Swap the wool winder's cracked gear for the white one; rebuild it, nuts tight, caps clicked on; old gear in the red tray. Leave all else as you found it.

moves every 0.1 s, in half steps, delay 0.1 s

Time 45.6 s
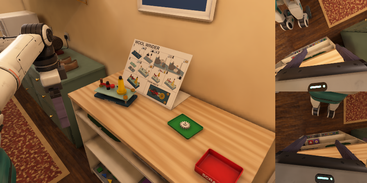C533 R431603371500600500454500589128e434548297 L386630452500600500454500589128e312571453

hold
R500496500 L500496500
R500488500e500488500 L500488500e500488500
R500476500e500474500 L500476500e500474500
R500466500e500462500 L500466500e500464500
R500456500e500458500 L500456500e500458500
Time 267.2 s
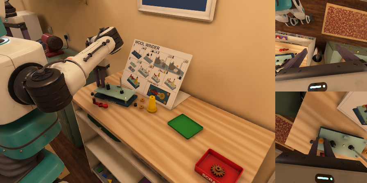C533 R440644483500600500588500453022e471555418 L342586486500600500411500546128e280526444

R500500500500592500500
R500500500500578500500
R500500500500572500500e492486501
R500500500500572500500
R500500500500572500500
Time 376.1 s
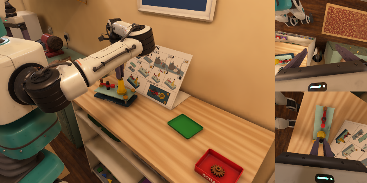C533 R472620465500600500548500588017e500549395 L342586486500600500411500546128e280526443

R502510500
R502510500
R502514500
hold
hold
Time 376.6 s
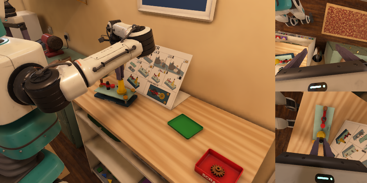C533 R472621465500600500548500588017e500550396 L342586486500600500411500546128e280526443

R500508500
R500504500
R500500500
R500498500
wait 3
R500498500500500500515
hold
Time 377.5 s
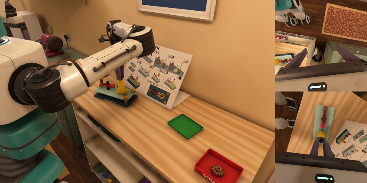C533 R472621465500600500548500588017e500550396 L342586486500600500411500546128e280526443

hold
hold
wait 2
R500486500
R498470498
R493456493
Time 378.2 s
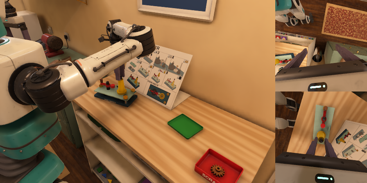C533 R472619465500600500548500588032e500548395 L342586486500600500411500546128e280526443

R485448481500500500528e500468490
R473442467e503462482
R464442460
R469460465
R480484476
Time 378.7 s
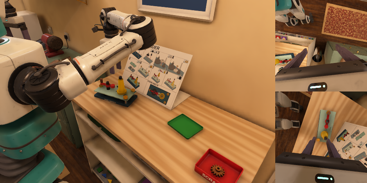C533 R467605459500600501548499588059e501541392 L342586486500600500411500546128e280526443

R492496489
hold
hold
hold
hold
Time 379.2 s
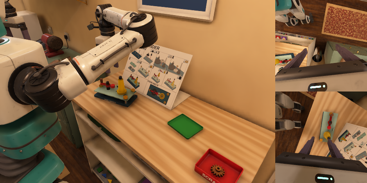C533 R464603456500600500548500588060e501540390 L342586486500600500411500546128e280526443

hold
hold
hold
hold
hold
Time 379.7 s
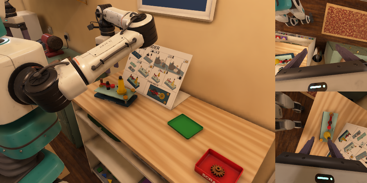C533 R464603456500600500548500588060e501540390 L342586486500600500411500546128e280526443

done
